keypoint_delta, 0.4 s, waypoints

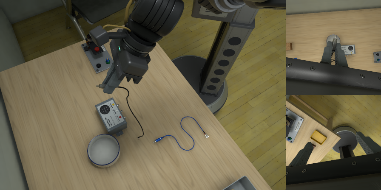R -144 621 989, 0 100 0, 20 0 98, 110. L -78 447 284, -50 83 -24, -24 14 96, 10. Camera 871, 0 87 50, 100 0 0

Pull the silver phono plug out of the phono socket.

R500500500500500501500500501 L436456462489489485483489503
